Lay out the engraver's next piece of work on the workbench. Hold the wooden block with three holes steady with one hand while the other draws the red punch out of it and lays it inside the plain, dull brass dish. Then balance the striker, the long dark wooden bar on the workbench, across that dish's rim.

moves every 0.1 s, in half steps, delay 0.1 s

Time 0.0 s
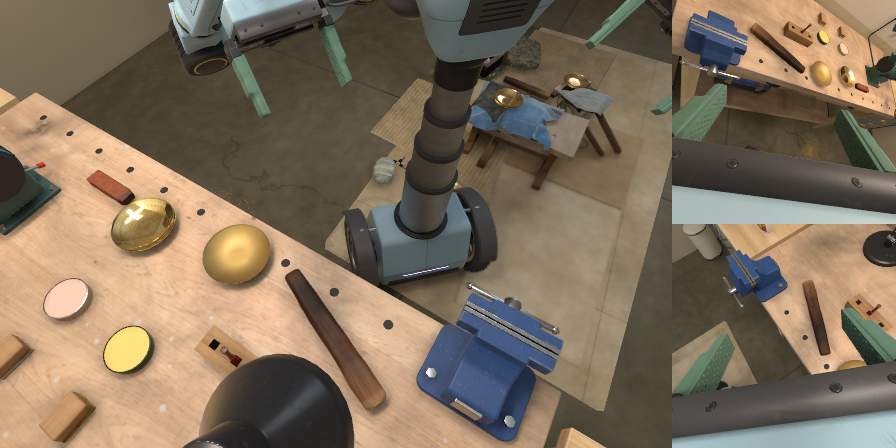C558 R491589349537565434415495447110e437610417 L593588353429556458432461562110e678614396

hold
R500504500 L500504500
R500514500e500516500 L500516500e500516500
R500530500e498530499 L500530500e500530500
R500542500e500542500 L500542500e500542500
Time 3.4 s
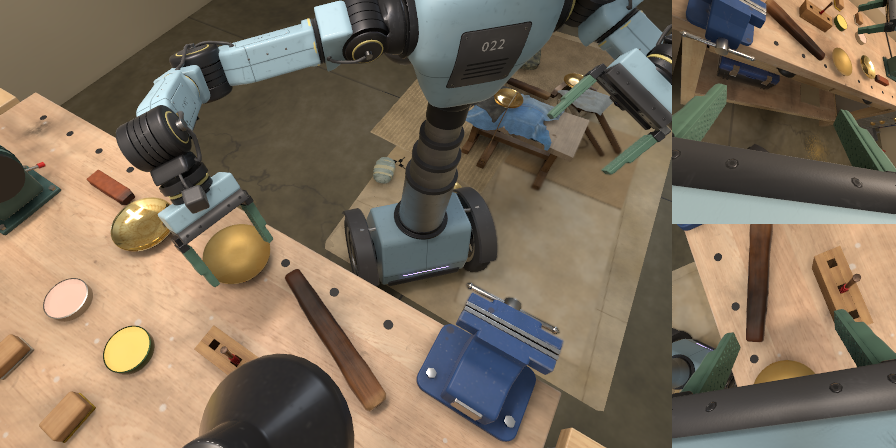C558 R459642316538583460432496426097e435618409 L593618353429556458432461562110e678644396

R433546432511488510496
R444540437509488509500e568436391
R454534447507490508500e570478392
R463526458506492505500e567514408 L500500500
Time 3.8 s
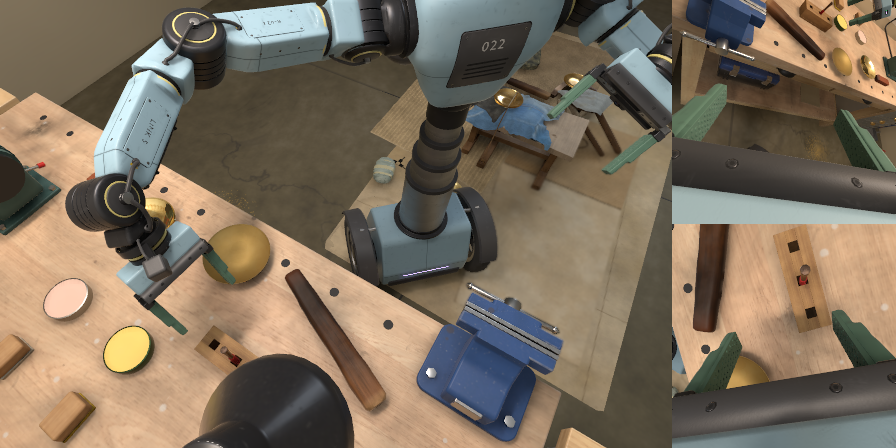C558 R445652303537589472440499420093e445597390 L593618353429556458432461562110e678643396

R475518468503494504500e553532426
R487512481501496503500
R497506492
hold
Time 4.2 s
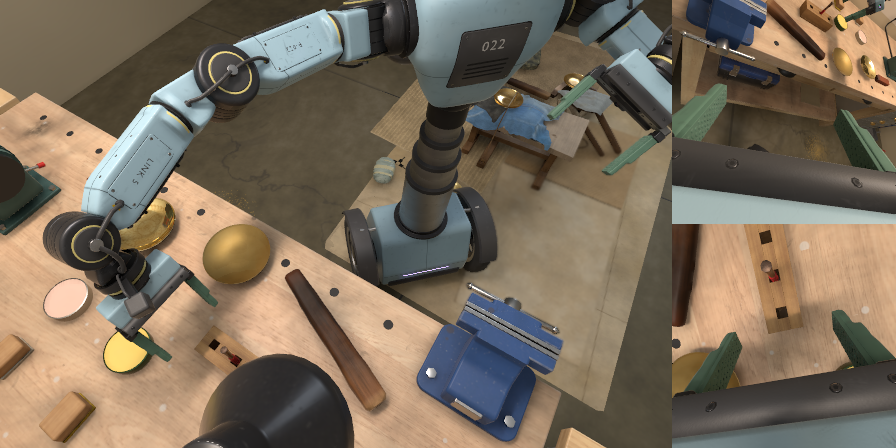C558 R438656296535591477445500417093e457601373 L593619353429556458432461562110e678644396

hold
R498500499
hold
hold
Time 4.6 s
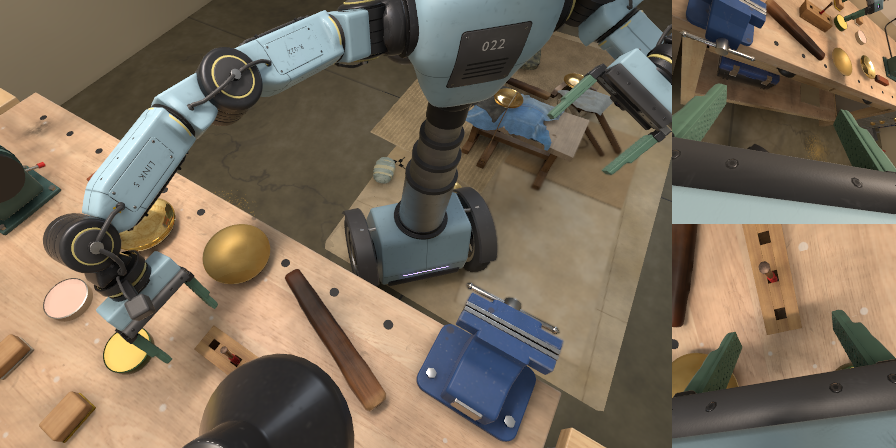C558 R439657296535591476445500417093e457602373 L593618353429556458432461562110e678643396

R500504500 L500504500
R500518500e500518500 L500518500e500518500
R500534500e500536500 L500534500e500536500
R500546500e500544500 L500546500e499546502
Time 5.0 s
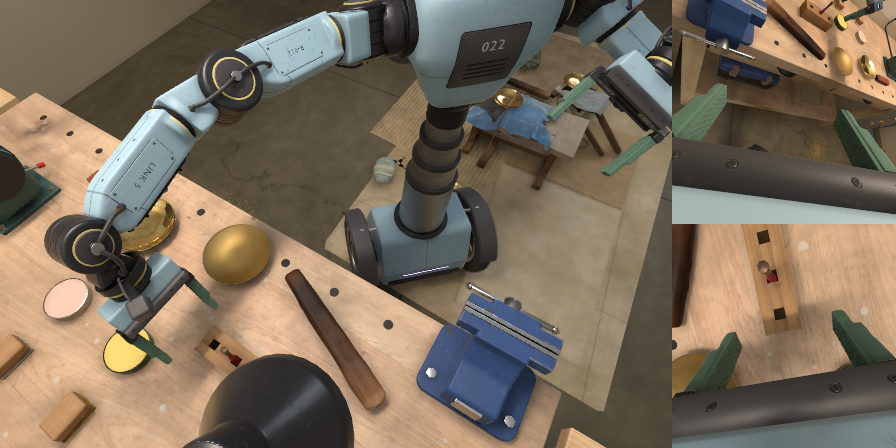C558 R439658296535591476445500417093e457603373 L593620353429556458432461562110e678645396

R500550500e500542500 L500548500e502546505
R500546500e499540502 L500546500e503542504
R500536500e500538500 L500536500e501536498
R500522500e500532500 L500522500e497526492
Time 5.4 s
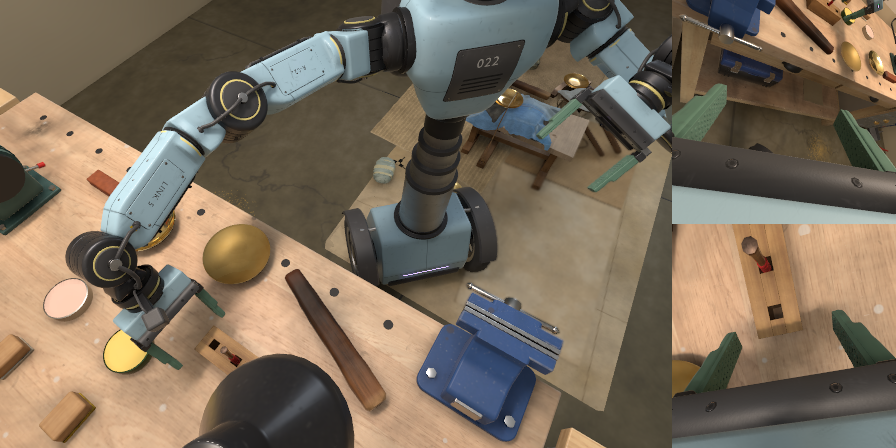C558 R439669296535591476445500417093e457613373 L593631353429556458432461562110e678655397

hold
hold
hold
hold
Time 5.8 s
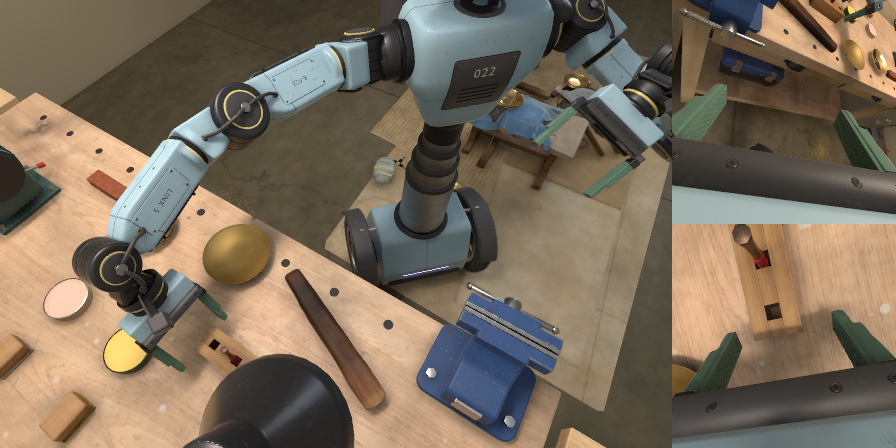C558 R439671296535591476445500417093e457617373 L593633353429556458432461562110e678658396

R500502500
R502504501500500500495
R507508499
R512518497500500500487
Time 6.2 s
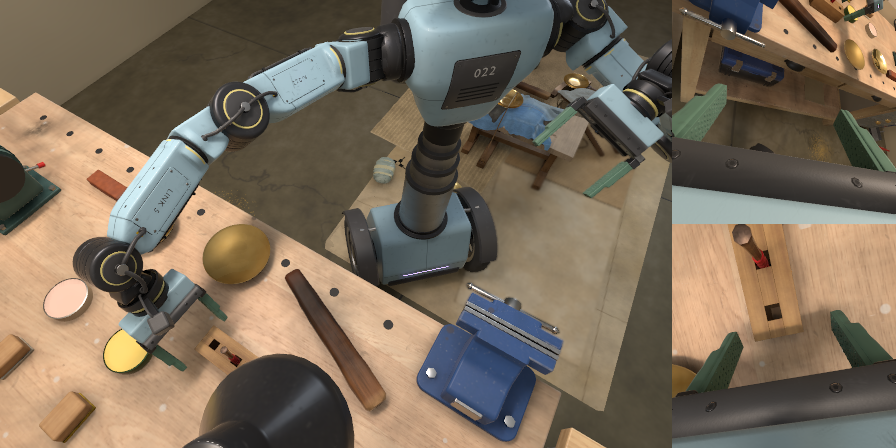C558 R439672296535591476445500417088e457617373 L593633353429556458432461562110e678658396

R520528496
R521530497500502500495
R517524497
R511514496
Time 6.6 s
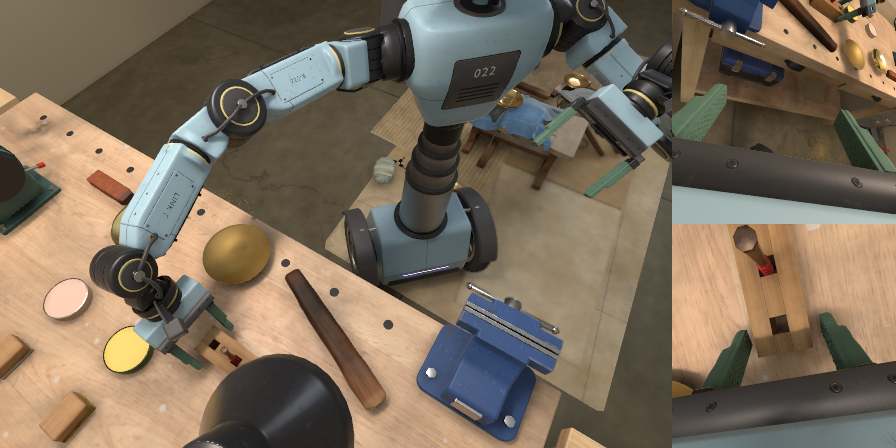C558 R443677295535591476444500417070e455616375 L593633353429556458432461562110e678658396

hold
hold
R500500500501498498460
R500500500501500498460
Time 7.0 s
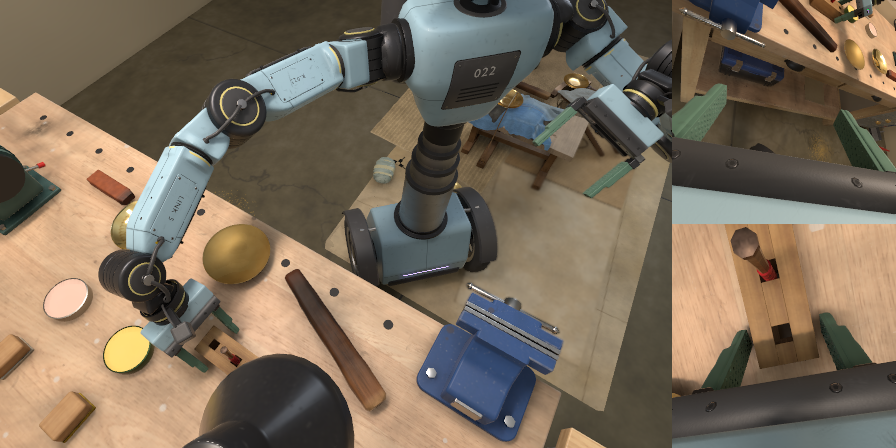C558 R444679294535591476444500417070e455616375 L593633353429556458432461562110e678658396

R500500500500500500460
R499500502500500500490 L500500500
R500500500500500500490
R500500500500500500490
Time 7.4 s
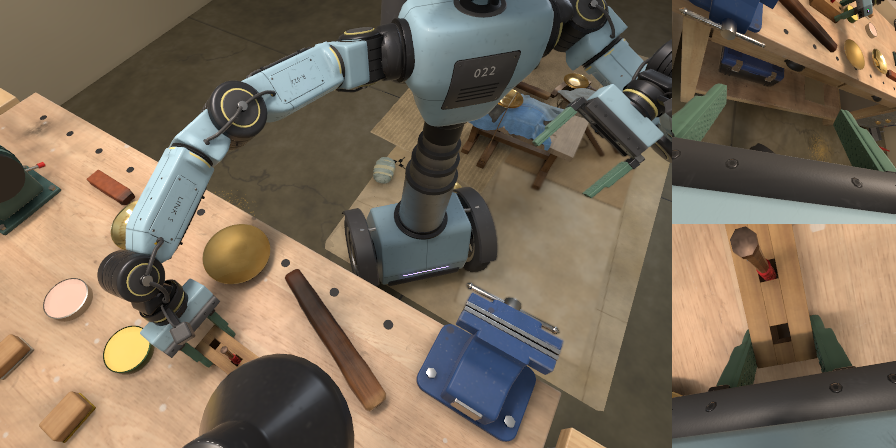C558 R444679295536590477444500417050e456617374 L593633353429556458432461562110e678658396

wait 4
R500488500 L489502495499504497500
R500474500 L472506489498508495497
R504452502500498500500 L447510481494512490500
R513434506500494500500 L427512472491518487497
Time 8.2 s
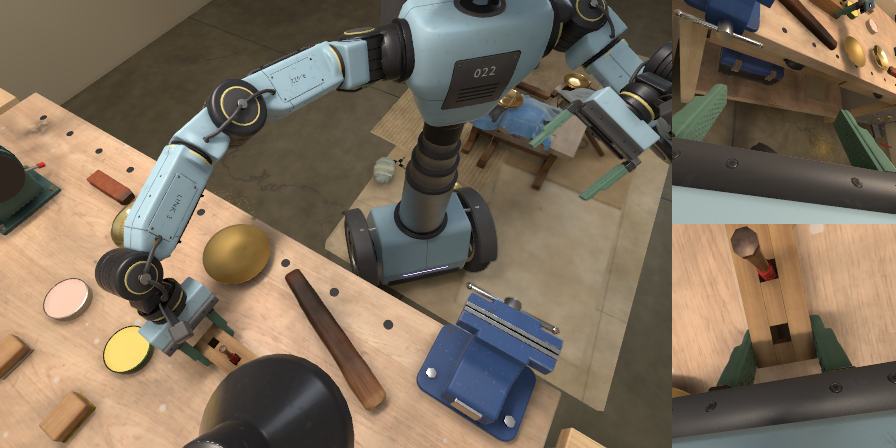C558 R444676295535591477444500417050e456616374 L590634352428557460434462565107e676658394

R538440518498484499500 L412516466489522486500
R564460533498472499500 L403518462490524484497
R582480542501462498500 L400518463490526484500
R591492546501458498500 L400518463488526483497
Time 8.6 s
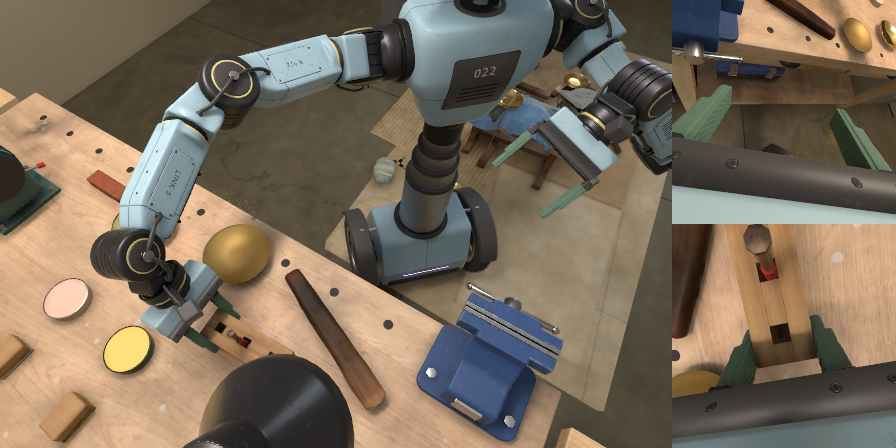C558 R452665298537591481455500411050e454607380 L572637344429562467441474577101e661654384

R595498548501458498500 L401518461487526485500
R594498550501458498500 L401516461489526486497
R594500550501456498500 L401518461489526486500
R593500547499458497500 L403518462489526486500e399466485
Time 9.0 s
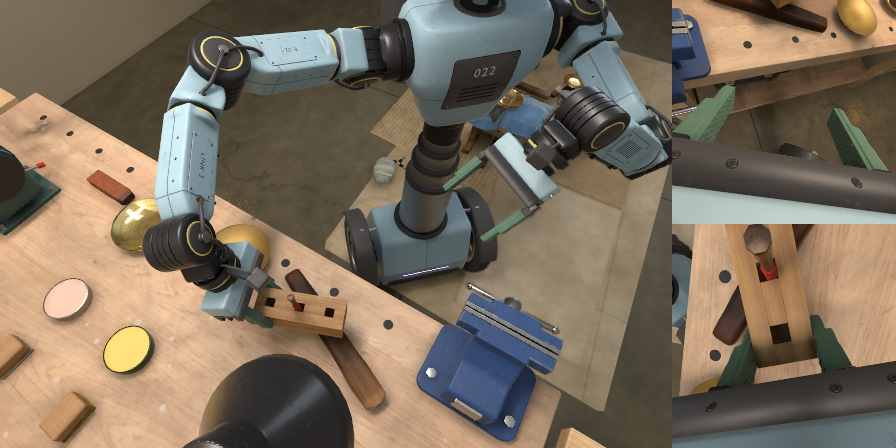C558 R472664308541591494485500401050e451602385 L550642336431569476456487589095e642646376

R586498543499462497500 L408516465491526487500
R572498539501466498500 L419514470490522489497
R551500527501474498500 L442510477493516492500
R532500516501484498500 L465506485495510496500
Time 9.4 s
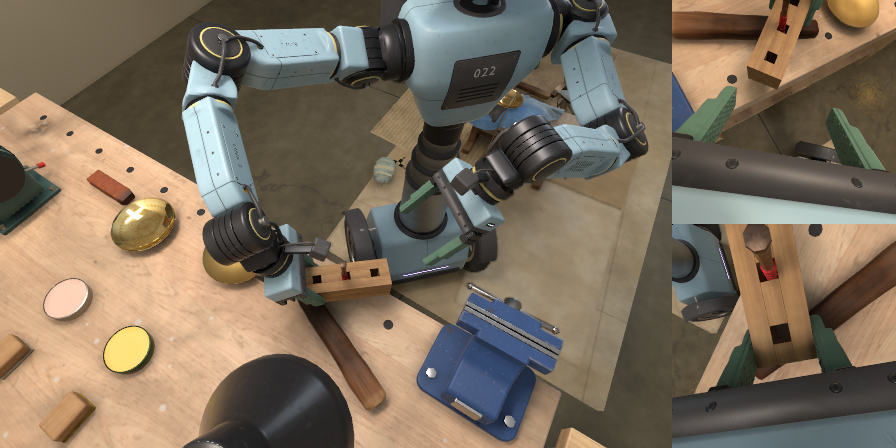C558 R491664318541591506515500401050e452600386 L529645329435574484474497596092e621638374

R516498508 L484502492
hold
hold
R500500500501500498500
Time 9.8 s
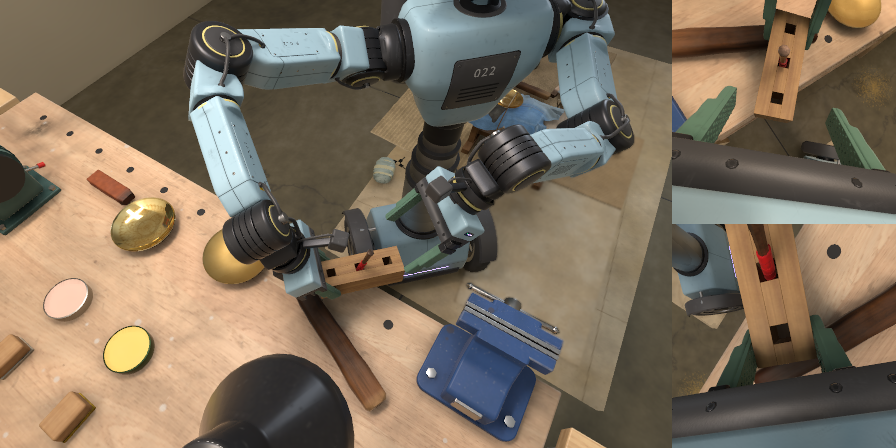C558 R495664320540591509522500402050e453599385 L525646327436575486478500598092e615635375

L500502500500500500497
L496510498
L493520497499500502490
L488536492
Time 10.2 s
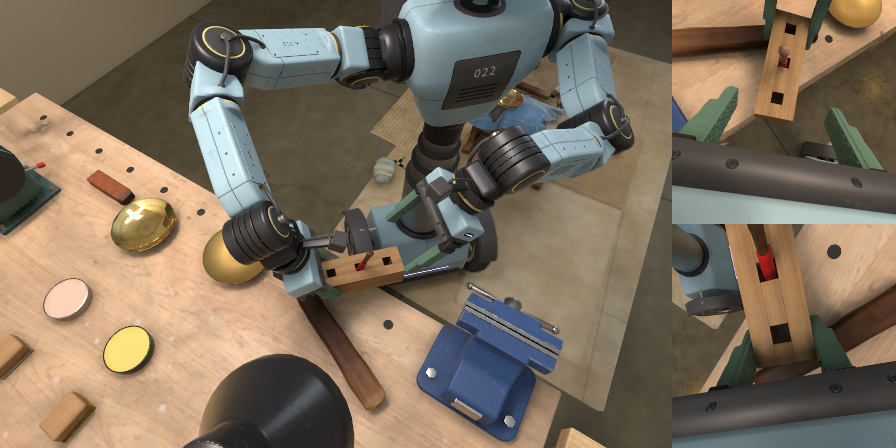C558 R495664320541591509522500402050e453599385 L524647326436575486478500598089e615636375

L485550490500500500492
L482556491
L482554491500502500497
L486542491
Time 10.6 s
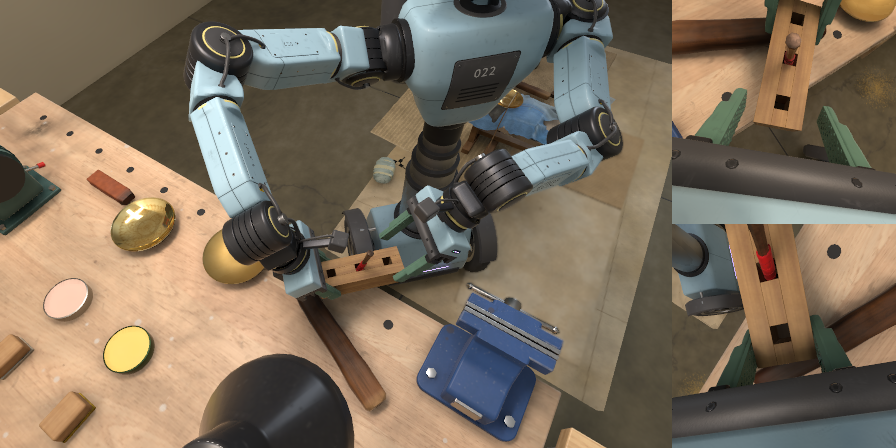C558 R495664320541591509522500402050e453599385 L521657325436575486478500598073e612640376

L491526496
L496514498
hold
hold
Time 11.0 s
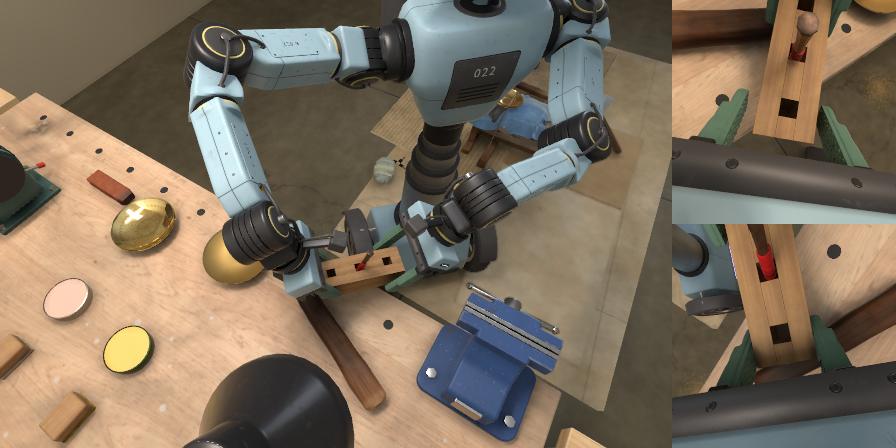C558 R495664320541591509522500402050e453599385 L519664323435575486479500598070e610643377

L500498500499500502460
L500498500499500502460
R500498500 L502500501500498500460
R499498502 L501500498500498500460
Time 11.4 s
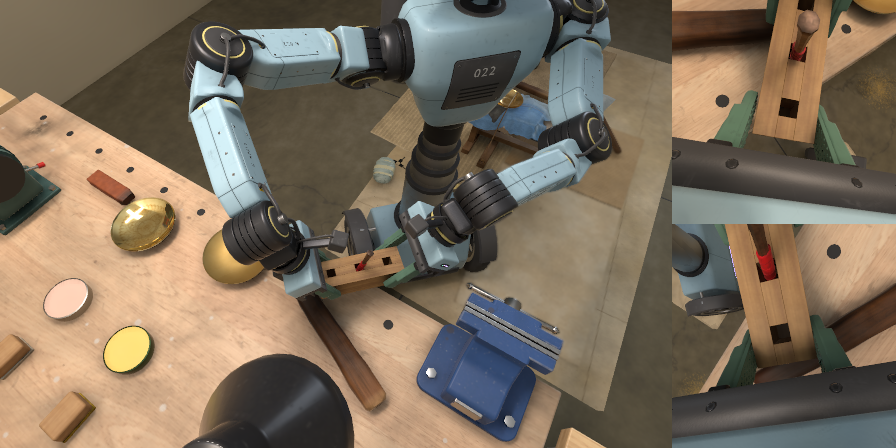C558 R495664320541591509521500402050e453599385 L519664323435574486479500598050e610643377

L501500498500500500490
L501500498500500500490
L503500499500498500490
hold
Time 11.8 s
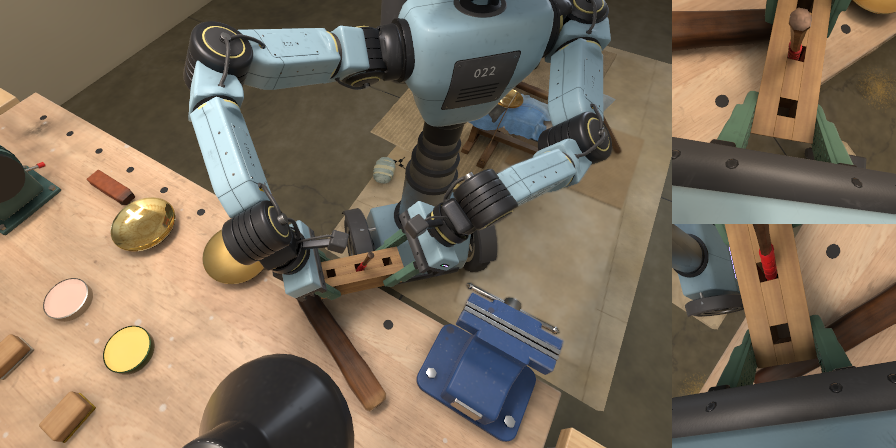C558 R495664320541591509521500402050e453599385 L519664323435574486479500598050e610643377

hold
hold
L501500498
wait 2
R499500502500500500526
hold
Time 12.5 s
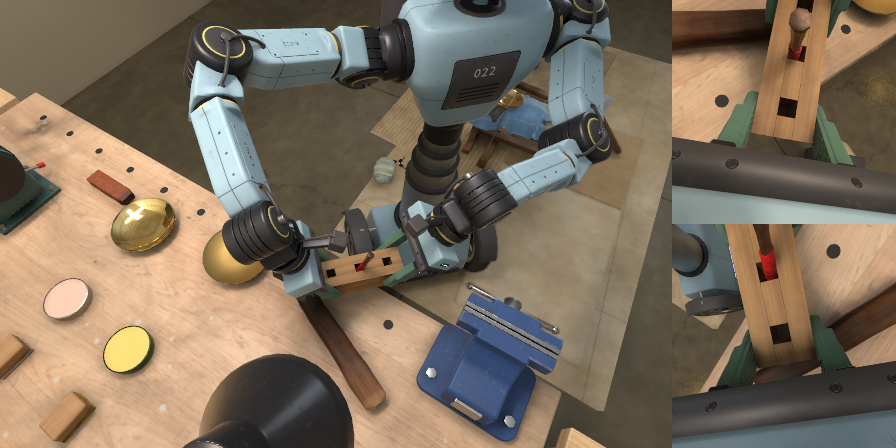C558 R495664320541591509521500402050e453599385 L519664323435574486479500598050e610643377

hold
R500500500
hold
hold
hold
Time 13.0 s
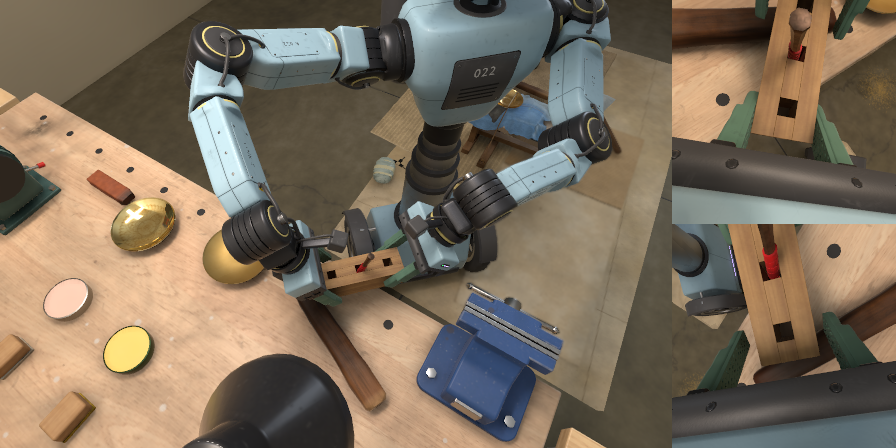C558 R495664320541591509521500402076e453599385 L519664323435575486478500598050e610643377

hold
R500496500
R500490500
R496472498
R494450499
R495434502499506493500
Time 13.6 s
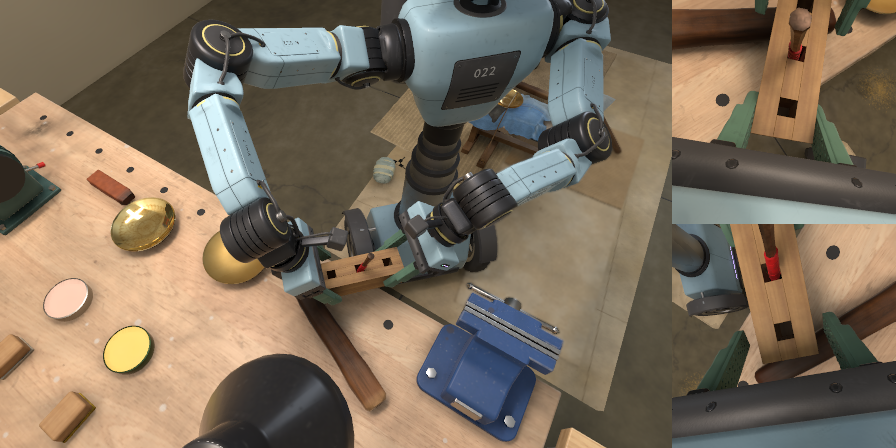C558 R494662320541591509522500402076e453598386 L519664323435575486478500598050e610643377

R501428507497518483500
R506436512497528474504
R510452516498534468500
R512462517497536465505
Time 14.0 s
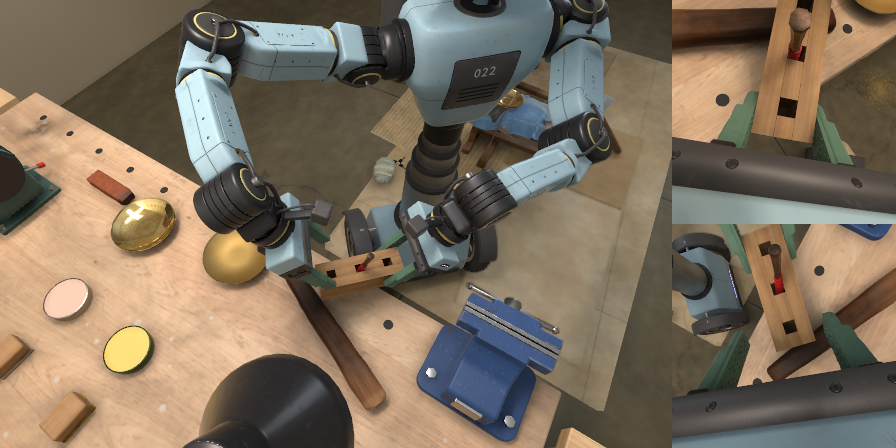C558 R494647321552586502509496400077e449598392 L519664323435575486478500598050e610643377

R512466517499534466500
R511474514500526471500
R507482508501518480500
R503490504499510488500
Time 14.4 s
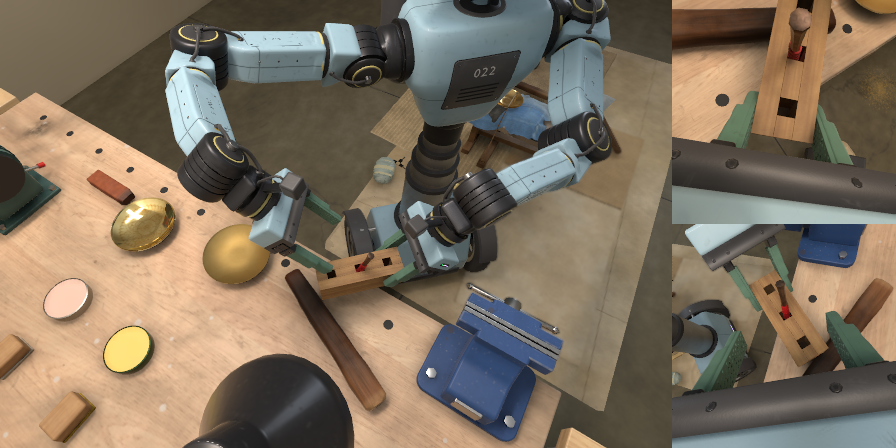C558 R497640324569571485483496401082e439610403 L519664323435575486478500598050e610643377

R501496503
hold
hold
R509508500502500501492
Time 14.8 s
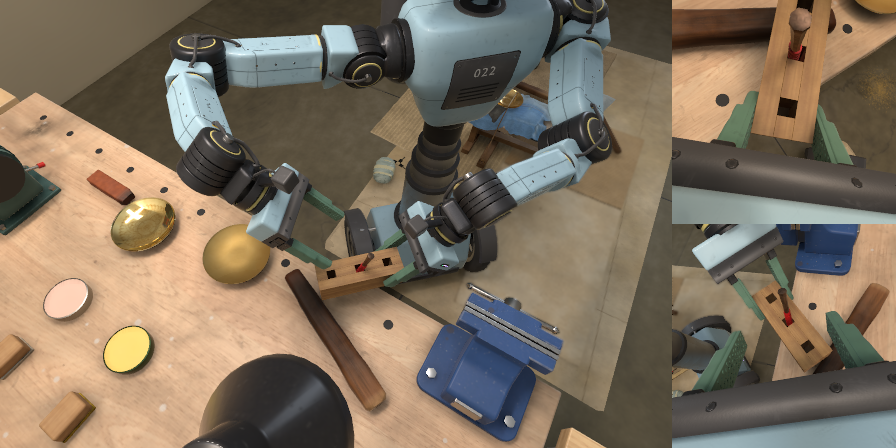C558 R497638325572567482479496402082e437614405 L519664323435575486478500598050e610643377

R517518497502500501473
R528528492502500501500
R538536490502502501476
R543540489
